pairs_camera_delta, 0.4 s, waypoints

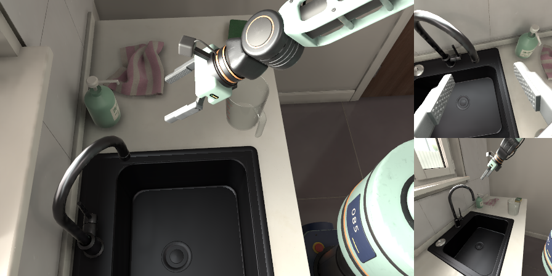R -68 -76 734, -74 32 60, -4 -90 43, 77. Camera 1809, 1 -47 -88

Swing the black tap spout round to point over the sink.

position x=-51 y=+13 z=+14 rotation rx=-0.4 ry=-11.0 rz=-26.0 grip=+1
